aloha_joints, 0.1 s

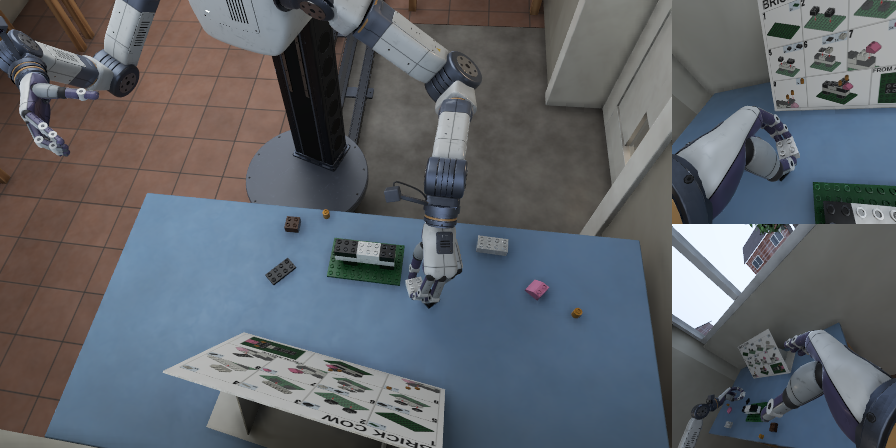R joints 36 18 -8 112 75 -72 60, 538 -48 341, -19 96 -19, 98 19 -3, 96, tips 15 -12 123, 21 106 124, 4 106 125, -13 107 122, -28 104 102. L joints -20 52 37 98 53 -58 32, 459 617 85, 30 -21 -93, -75 -65 -10, 26, tips 15 -27 124, 23 -68 125, 6 -68 125, -10 -42 57, -22 -41 51. Torso joints 614. Base. Camera 838 742 1002, -40 -31 -86, -48 87 -9
[-0.355, 0.910, 0.650, 1.710, 0.933, -1.007, 0.558, 0.27, 0.015, -0.027, 0.124, 0.023, -0.068, 0.125, 0.006, -0.068, 0.125, -0.010, -0.042, 0.057, -0.022, -0.041, 0.051, 0.628, 0.309, -0.132, 1.949, 1.312, -1.255, 1.042, 1.00, 0.015, -0.012, 0.123, 0.021, 0.106, 0.124, 0.004, 0.106, 0.125, -0.013, 0.107, 0.122, -0.028, 0.104, 0.102, 0.614, 0.000, 0.000, 0.000]

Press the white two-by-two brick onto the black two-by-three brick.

[-0.425, 0.889, 0.673, 1.853, 0.995, -1.031, 0.527, 0.11, 0.018, -0.054, 0.114, 0.022, -0.053, 0.121, 0.006, -0.054, 0.120, -0.010, -0.042, 0.056, -0.022, -0.041, 0.051, 0.627, 0.309, -0.132, 1.949, 1.311, -1.254, 1.041, 1.00, 0.015, -0.012, 0.123, 0.021, 0.106, 0.124, 0.004, 0.106, 0.125, -0.013, 0.107, 0.122, -0.028, 0.104, 0.102, 0.614, 0.000, 0.000, 0.000]
